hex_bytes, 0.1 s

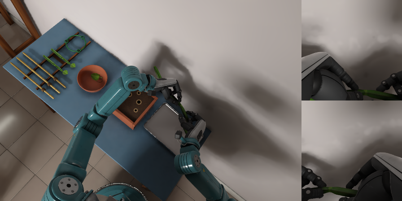R 248 815 250, -31 60 74, 92 -1 39, 9, tips 15 28 125, 15 61 126, 7 43 74. L 215 808 304, 57 63 -53, -69 1 -72, 0, tips 16 -38 124, 16 -56 126, 6 -45 63. Base. Camera 1100, 12 93 35, 99 -13 0

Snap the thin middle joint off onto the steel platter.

81280280C800800800FB38018118008037E8801800800800800800800800800800FFF800800800800800800800800800800800800
